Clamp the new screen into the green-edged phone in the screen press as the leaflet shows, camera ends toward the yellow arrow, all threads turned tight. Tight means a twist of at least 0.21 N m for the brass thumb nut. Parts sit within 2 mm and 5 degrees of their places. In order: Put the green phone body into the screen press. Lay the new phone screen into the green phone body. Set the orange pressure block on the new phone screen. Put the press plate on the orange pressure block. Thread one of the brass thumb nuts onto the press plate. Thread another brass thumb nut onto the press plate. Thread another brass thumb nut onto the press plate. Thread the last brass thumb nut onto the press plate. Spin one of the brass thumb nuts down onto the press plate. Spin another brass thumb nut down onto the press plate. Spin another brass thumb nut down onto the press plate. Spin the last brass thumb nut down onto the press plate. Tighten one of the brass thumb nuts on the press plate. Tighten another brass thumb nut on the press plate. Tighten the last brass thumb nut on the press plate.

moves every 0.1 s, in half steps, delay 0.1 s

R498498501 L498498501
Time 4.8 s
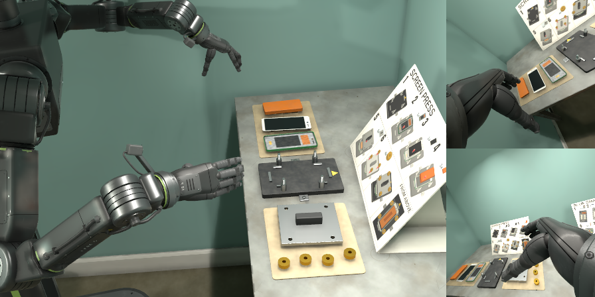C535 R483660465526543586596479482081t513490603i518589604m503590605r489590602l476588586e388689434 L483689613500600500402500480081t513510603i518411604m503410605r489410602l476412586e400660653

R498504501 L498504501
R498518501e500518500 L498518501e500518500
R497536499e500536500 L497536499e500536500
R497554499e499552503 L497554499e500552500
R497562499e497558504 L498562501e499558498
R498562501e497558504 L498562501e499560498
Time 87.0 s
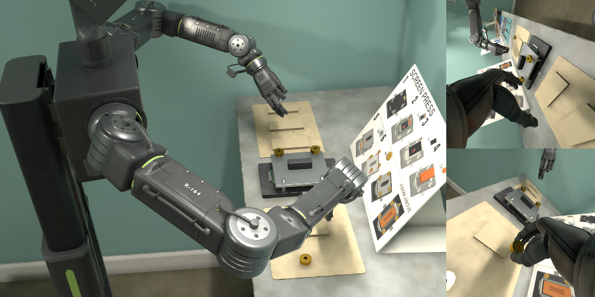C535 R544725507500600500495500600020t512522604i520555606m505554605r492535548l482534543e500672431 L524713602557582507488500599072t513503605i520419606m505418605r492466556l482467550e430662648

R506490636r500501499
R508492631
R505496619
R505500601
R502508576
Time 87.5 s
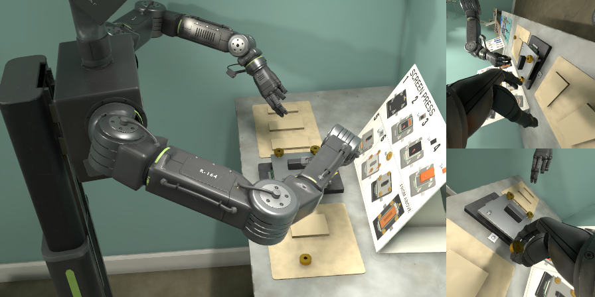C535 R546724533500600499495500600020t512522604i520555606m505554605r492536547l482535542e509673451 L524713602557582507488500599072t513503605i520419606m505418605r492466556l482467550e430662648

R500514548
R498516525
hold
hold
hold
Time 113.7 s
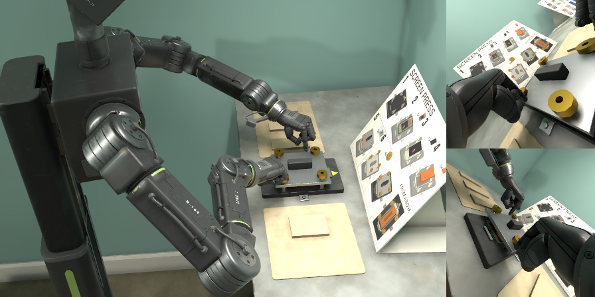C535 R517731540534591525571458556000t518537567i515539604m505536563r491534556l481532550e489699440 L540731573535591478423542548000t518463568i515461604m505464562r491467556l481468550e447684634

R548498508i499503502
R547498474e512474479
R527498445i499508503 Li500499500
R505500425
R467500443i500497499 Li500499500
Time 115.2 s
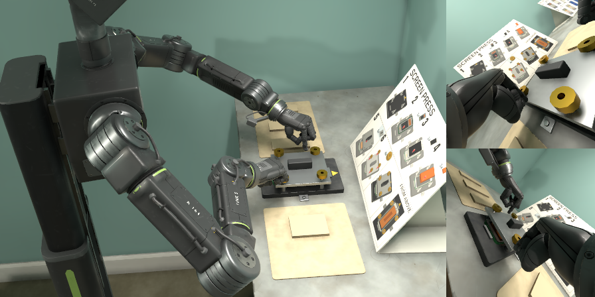C535 R517730536534591526571458556000t517537567i515538604m505536563r491534556l481532550e488697435 L540731573535591478423542548000t518463568i515463603m505464562r491467556l481468550e446684635

hold
R496498520 L519500507
R497498541 L539500513
R517498551e524508551 L555498499
R540500543e528496542 L553498477
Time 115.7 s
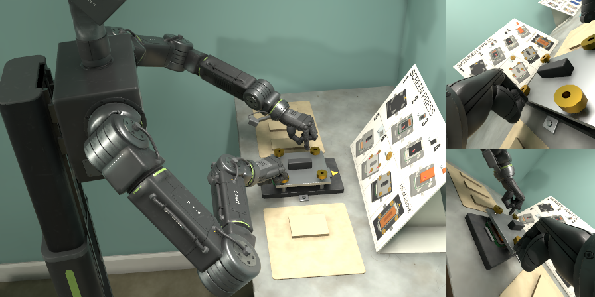C535 R517730540534591526571458556000t517537567i515538604m505536563r491534556l481532550e489699440 L543731574535591477423542548000t518463568i515463603m505464562r491467556l481468550e451682633

R549498510 L527498454
R547498474i499503501 L496498440i499496502
R524498442i499503501 L458498449i499495502
R494498426i499503501 L434498462i499496501
R456498439i499501500 L435496504i500503499
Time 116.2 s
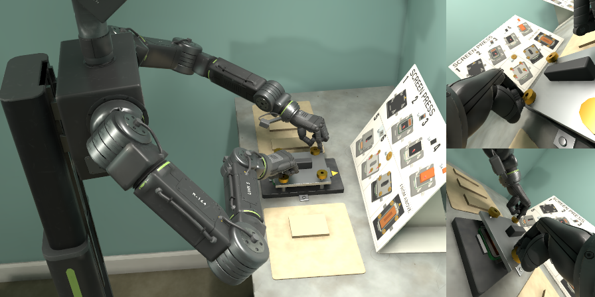C535 R525731540534591525572458556000t517537567i514543606m505536563r491534556l481532550e490696437 L547732568535591477423542548000t518463568i513450607m505464562r491467556l481468550e452687630

R434498478 L453496542i501506499
R449498528i500499500 L478498552i501505499
R479502558i500501500e512520550 Li500505499
R515502561i500501500 Li500504499
R540500543 Li500502499
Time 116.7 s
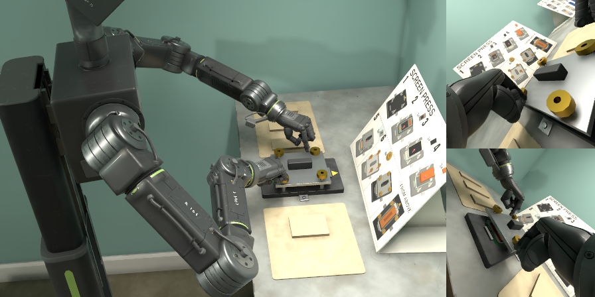C535 R517731540534591525571458556000t518537567i515539604m505536563r491534556l481532550e489699440 L540731573536591477423542548000t518463568i514459605m505464562r491467556l481468550e447684634

R547498507i500501501
R545496474i499502501 L496498495i500499500
R525498444i499503502 Li500499501
R501498427i499500500 Li500499500
R464500446i500498499e481492454 Li500499500
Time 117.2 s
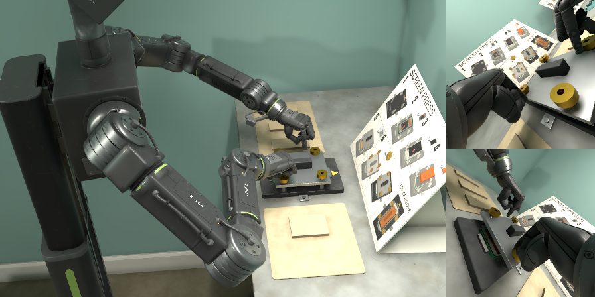C535 R524731540534591525571458556000t518537567i513547606m505536563r491534556l481532550e490696437 L540731574535591477423542548000t518463568i515461604m505464562r491467556l481468550e446684635

R443500478 Li500498501
R448498502i501495499
Ri500498499
hold
hold
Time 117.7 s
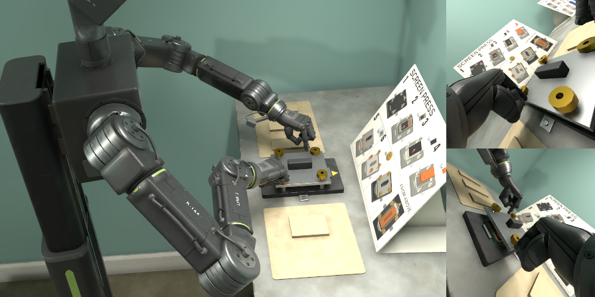C535 R517730536534590526571457556000t518537567i515540604m505536563r491534556l481532550e488697436 L540731573535591478423542548000t518463568i515459605m505464562r491467556l481468550e446685635

R498500496
hold
hold
hold
R498500501
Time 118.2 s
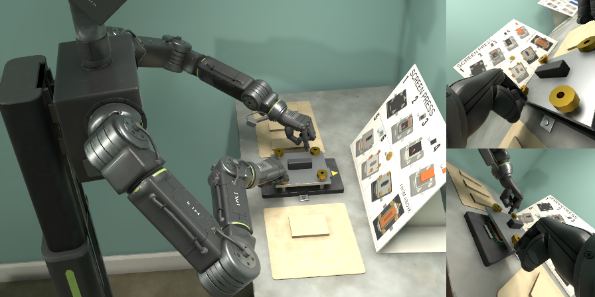C535 R517731536534591526571458556000t518537567i514540604m505536563r491534556l481532550e488697435 L540731573535591478423542548000t518463568i515459605m505464562r491467556l481468550e446685635

hold
hold
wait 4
R497486499 L497486499
R500474500 L495472498
R515464500 L481462498
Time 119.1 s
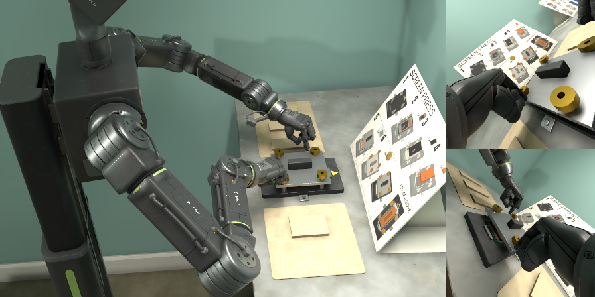C535 R517729536534591526571458556000t518537567i514540604m505536563r491534556l481532550e488697436 L540730573535591478423542548000t518463568i515459605m505464562r491467556l481468550e446684635

R536462501 L461462496
R563472502 L432472496e452490525
R586484504 L409484494
R598492503e531468510 L398492495
R598496503e530470512 L397500493
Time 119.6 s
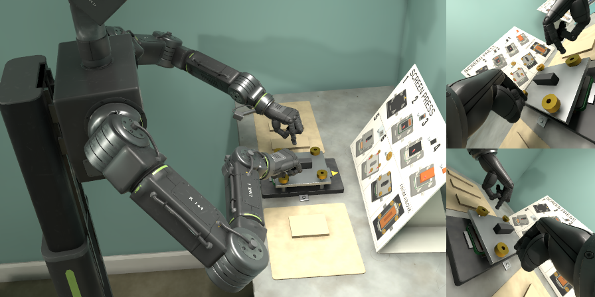C535 R529725537534591525571458556000t518537567i514540604m505536563r491534556l481532550e493692437 L527725572536591478423542548000t518463568i515459605m505464562r491467556l481468550e436683640

R580508502 L415512493
R560522501 L438524494
R533528500 L463530495
R516526501 L484528499
R503518521 L512518507
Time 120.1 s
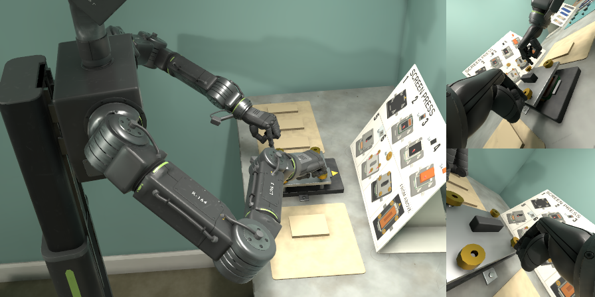C535 R541728538534591526571458556000t518537567i514540604m505536563r491534556l481532550e495691439 L515729571536591478423542548000t518463568i515459605m505464562r491467556l481468550e427684641

R499510540 L537508514
R517502550 L554502497
R539500541 L554500475
R551498509e521484521 L528500452i499497501
R547498474i499504502 L496500440
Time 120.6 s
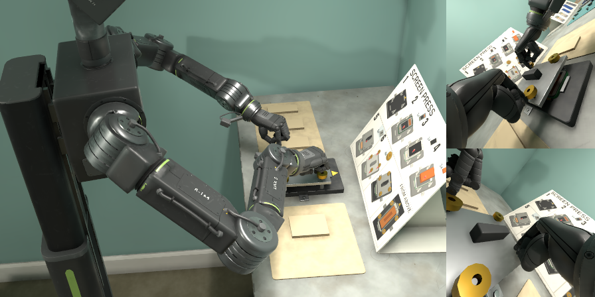C535 R546730546534591525571458556000t518537567i515539604m505536563r491534556l481532550e498692447 L524730571535591478423542548000t518463568i515464603m505464562r491467556l481468550e434686638

R520498444 L457498450i499495502
R486496432 L433498474
R455496450 L436496514
R440498484i501495499 L458498546i501507498
R450500525i501495499 L499500555i501507498
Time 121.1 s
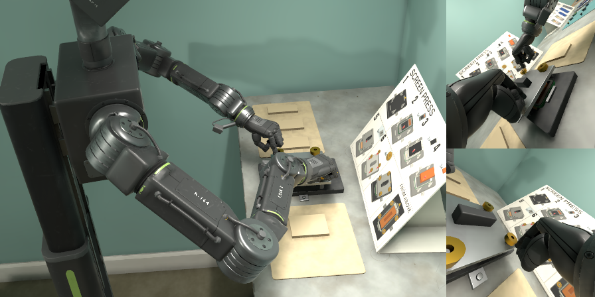C535 R544729535534590526571457555000t518537567i514543606m505536563r491534556l481532550e495691439 L515730567536591478423542549000t518463568i514457606m505464562r491467556l481468550e428688639

R477502555i501496499 L538502548i500505498
R513502560i500498499e521506554 L560502514i499500500
R538500544 L559500479i500499500
R548496508 L528498452i499497501
R545496473i499504501 L493498437i499496502
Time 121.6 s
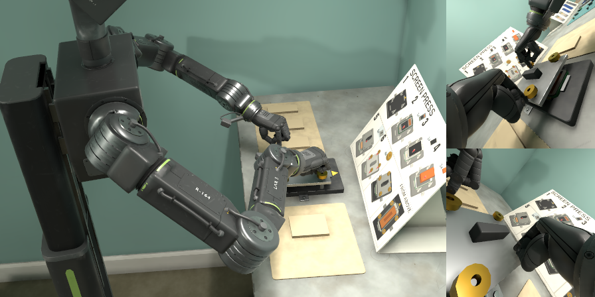C535 R546730546534591525571458556000t517537568i515537603m505536563r491534556l481532550e498692447 L524730571535591478423542548000t518463568i515464603m505464562r491467556l481468550e434686638

R522496443i499505502 L457498450i499497501
R490498427i500501501 L434498476i500502500
R456496443i500497499 L433498513i500503499
R438498480i501494498 L455498545i501504499
R448498526i501496499e497512512 L498498556i501506498
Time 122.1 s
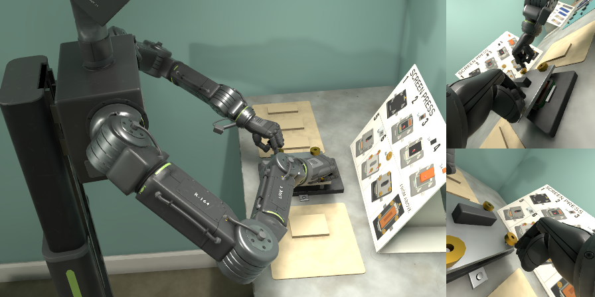C535 R544729535534590526571457555000t518537567i514541605m505536563r491534556l481532550e495691438 L515730566535591477423542549000t518463568i514452607m505464562r491467556l481468550e428688639

R475502556 L538502553i501508498
R514502562 L562504520
R541502545 L560502481
R550498508 L527498450
R545496473 L492496440i499498501e514534478
